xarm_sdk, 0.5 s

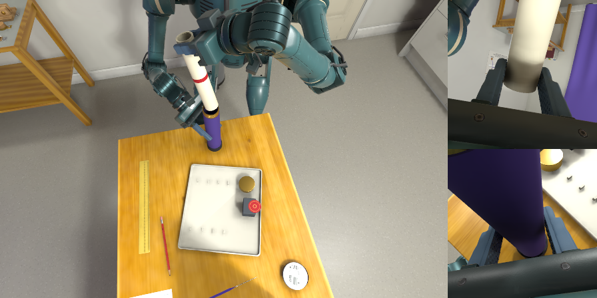R 430 -15 103, 34 73 -60, 90 -43 0, 48. L 409 -54 431, -38 -80 -47, 90 -43 0, 38. Base. Camera 832 91 778, -45 -8 -89, -13 99 -2
right.set_servo_cartesian([429.6, -14.7, 103.2, -179.7, -53.5, 64.4])
right.set_gripper_position(371)
left.set_servo_cartesian([409.3, -53.7, 430.6, -179.4, 61.9, 65.3])
left.set_gripper_position(296)
base.move(0.0, 0.0, 0.0)

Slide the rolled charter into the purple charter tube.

right.set_servo_cartesian([429.5, -14.7, 103.6, -179.7, -53.5, 64.4])
right.set_gripper_position(300)
left.set_servo_cartesian([409.2, -54.9, 418.7, -178.8, 62.2, 65.9])
left.set_gripper_position(280)
base.move(0.0, -0.1, 0.0)
